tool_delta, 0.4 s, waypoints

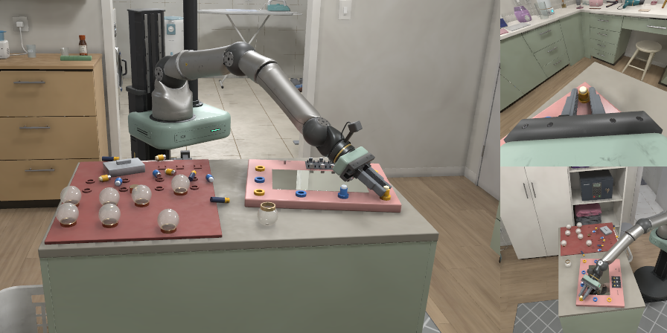R 340 516 1233, 69 47 -55, -63 1 -78, 21. Base. Camera 563, 1 35 94, 100 -3 0

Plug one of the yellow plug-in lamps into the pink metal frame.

R501500499500500500479 B500500500
